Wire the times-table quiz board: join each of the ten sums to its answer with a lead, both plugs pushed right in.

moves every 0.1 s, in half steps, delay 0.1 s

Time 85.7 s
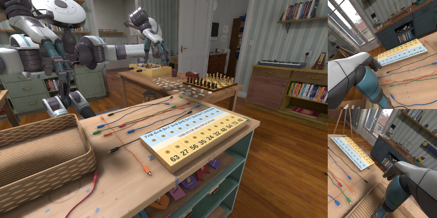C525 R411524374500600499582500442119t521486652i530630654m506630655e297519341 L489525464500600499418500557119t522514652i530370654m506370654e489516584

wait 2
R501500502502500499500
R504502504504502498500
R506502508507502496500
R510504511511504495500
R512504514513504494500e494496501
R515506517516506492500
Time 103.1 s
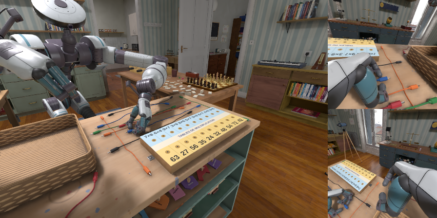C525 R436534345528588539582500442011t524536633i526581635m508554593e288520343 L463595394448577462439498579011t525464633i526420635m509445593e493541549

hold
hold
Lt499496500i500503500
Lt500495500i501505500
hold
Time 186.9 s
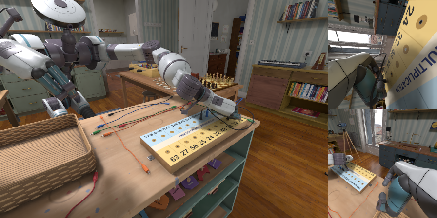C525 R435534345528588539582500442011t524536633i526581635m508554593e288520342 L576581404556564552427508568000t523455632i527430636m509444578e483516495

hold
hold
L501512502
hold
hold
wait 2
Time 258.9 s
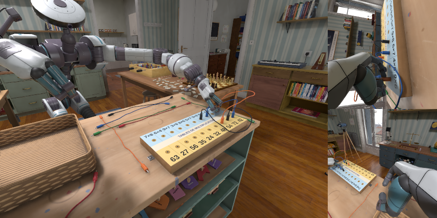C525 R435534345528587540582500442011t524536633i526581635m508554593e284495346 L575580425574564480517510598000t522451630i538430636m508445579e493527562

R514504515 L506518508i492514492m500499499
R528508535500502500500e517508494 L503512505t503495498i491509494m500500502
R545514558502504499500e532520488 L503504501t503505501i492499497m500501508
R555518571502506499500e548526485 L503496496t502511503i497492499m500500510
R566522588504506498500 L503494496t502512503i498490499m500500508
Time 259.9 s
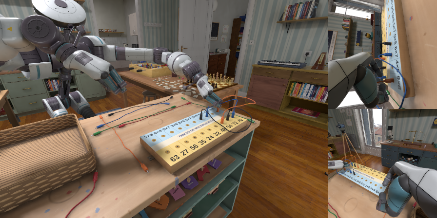C525 R463542382533585540577500436011t524536633i526581635m508554593e314495342 L572573426574565482517508598012t524465633i526419636m508445593e493524564

R582526616504508496500e622488511 L488398512502494508500
R582528616505508497500e627492517 L487400524504486518500
R583526617503508496500e632500524 L483408542505474533500
R582524616503508496500e634504532 L474434560504464545500
R582526616504508496500e633510539 L469454573503458550500
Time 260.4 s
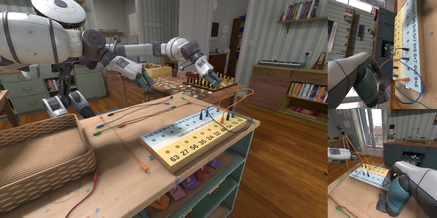C525 R483549411538583541572501431011t524536633i526581635m508554593e346493347 L567551434562578494500508600011t524464633i526419635m508445593e493512568

R585524617504508496500e632510546 L468464580499456552500
R583528617503508496500e632514555 L468470583496456551500
R583528617503508496500e629518563 L468474583491456549500
R581538614503508496500e626528569 L465484587486456549500
R582538611504508496500e620532576 L467480586484456548500
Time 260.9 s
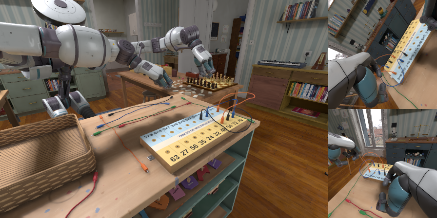C525 R505555440543581541567502426011t524536633i526581635m508554593e379497361 L557545455524597505461505592011t524464633i526419635m508445593e489507580

R580550608504508496500e613540580 L465484587481458547500
R580558603504508494500e607546585 L465484587477458545500
R576578594502508495500e598560585 L463492588472456543500
R569588582502508495500e586570583 L465490587470456539500
R554596556503508496500e561570564 L464492585468456538500
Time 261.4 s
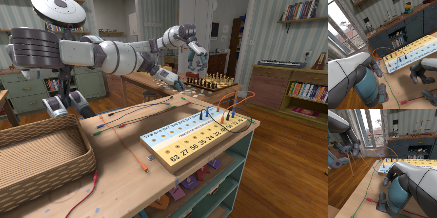C525 R524571465548578540563502422011t524536633i526581635m508554593e404509381 L546541476489598485429502571011t524464633i526419635m508445593e481509601

R537588531503506496500e537562542 L464490580468460534500
R521574512e522552527 L468492570469464527500
R513558503e512540514 L473494554476472519500
R507532496 L484496530486484512500
R503514496 L495498512
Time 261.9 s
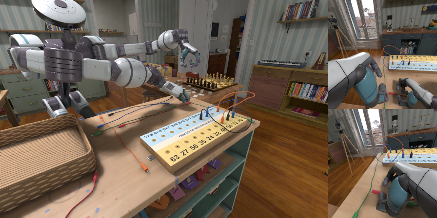C525 R530588470550577540561502420011t524536633i526581635m508554593e410520388 L539539490477588459412500548011t524464633i526419635m508445593e468513621

hold
hold
hold
hold
R518506509500506500500
R536512518500510500500
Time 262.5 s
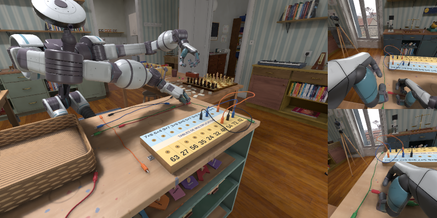C525 R531588469550577540560502420011t524536633i526581635m508554593e411521389 L539539490476588458412499548011t524464633i526419635m508445593e468513621

R538522523500510500500e530518548
R529524514e522514536
R516524510499504498500
R509520505
R504510503
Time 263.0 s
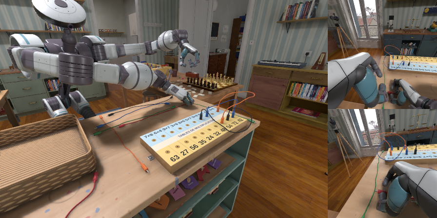C525 R538593473553577537556502417011t524536633i526581635m508554593e416526397 L539539490476588459412499548011t524464633i526419635m508445593e468513621

R503504501 L500500500
hold
hold
hold
R500502500
R500506500
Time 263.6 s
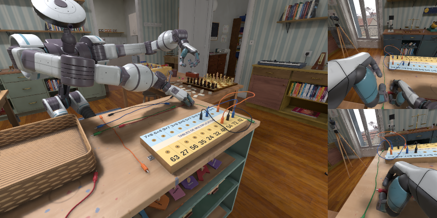C525 R538594473553577537555502417011t524536633i526581635m508554593e416526398 L539539490476588459412499548011t524464633i526419635m508445593e468513621

R500508500
R500510500
R500510500
R500500500
hold
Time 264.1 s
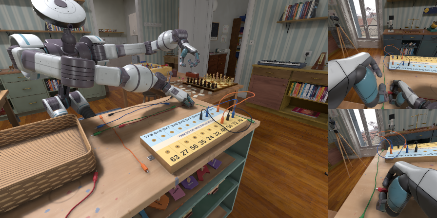C525 R538595473553576537555502417011t525536633i526581635m508554593e416527398 L539538490476588459412499548011t524464633i526419635m508445593e468513621

Rt499499501
Rt499500500
hold
R500500500t499500500
Rt500502500i500498500
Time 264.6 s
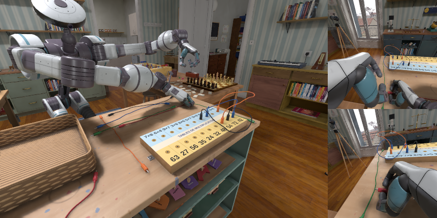C525 R538595473553577537555502417011t524536633i526581635m508554593e416527398 L539539490476588459412499548011t524464633i526419635m508445593e468513621

Rt500504500i500496500
Ri500496500
Ri501496500
Rt500502500i501496500
Rt500502500i501496500
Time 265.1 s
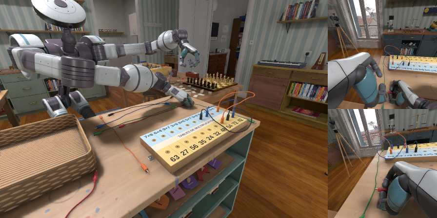C525 R538595473553577537555502417006t524540633i526577635m508554593e416527398 L539539490476588459412499548011t524464633i526419635m508445593e468513621

Rt500503500i500496500
Rt500503500i500496500
Rt500504500i500496500
Rt499500500i500496500
Rt500502499i500498499m500500499
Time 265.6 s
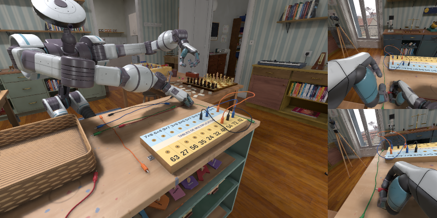C525 R538595473553577537555502417000t525543634i527571635m508554593e416527398 L539539490476588459412499548011t524464633i526419635m508445593e468513621

Rt500506497i501495497m500500496
Rt501509496i502492496
Rt501509496m500500496
Rt501506497i501494497m500500496
Rt500504498i500496498m500500496
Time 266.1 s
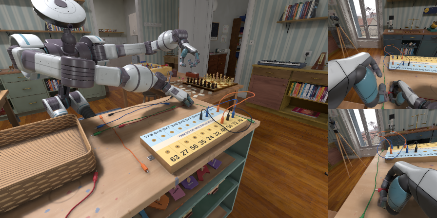C525 R538595473553577537555502417000t524544633i528570635m508555589e416527398 L539539490476588459412499548011t524464633i526419635m508445593e468513621

Rm500500496
Rm500500496
Rm500500496
R500500500
R501484497m500500496
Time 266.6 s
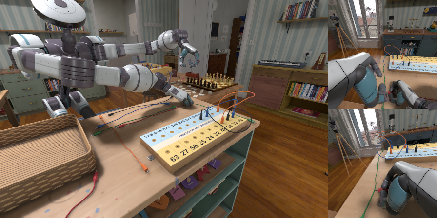C525 R538595473553577537555502417000t524544633i527570635m509555582e416527398 L539539490476588459412499548011t524464633i526419635m508445593e468513621

R499464494
R501438484496496504500e496450488
R502422472492490511500m500501499e491428482
R504408454482482522500e490404485
R503406438473474531500e488394490
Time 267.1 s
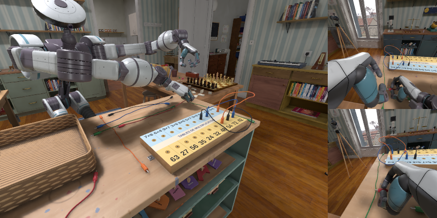C525 R539583469548580536559501419000t524544633i527570635m509555579e414515394 L539539490476588458413499548011t524464633i526419635m508445593e468513621

R503406425466468535500t501506498i501495497e486394494
R503414416464468536500t501507498i501494497e487406502
R505424411462468532500t501508497i501493496e489422505
R504428409461468530500i501492496
R503434407458468528500t502509496i502491495
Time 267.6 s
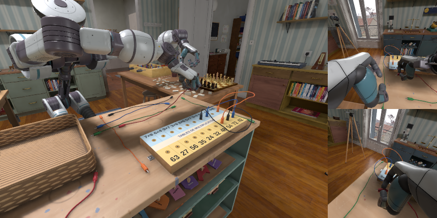C525 R538564451518596520576499435000t524544633i527570635m509556579e412495394 L539538490476588459412499548011t524464633i526419635m508445593e468513621

R502436405457470526500
R502440405455470522500t502510496i502490495e497452517
R502440405454470520500e495452516
R500440406453470517500e492456511
R499446407453470514500e485462501
